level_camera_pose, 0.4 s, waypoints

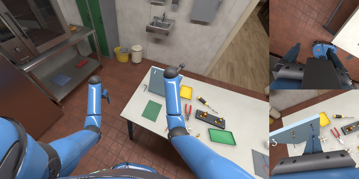R 284 579 552, 40 77 49, 78 0 -63, 5. L -248 734 482, 0 100 0, 99 0 -15, 94. Base. Camera 895, 0 78 63, 100 0 0
R571645388540577549578500437005 L438683371500600500599500485094 B500500500

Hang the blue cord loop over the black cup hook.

R573650391540577550578500437006
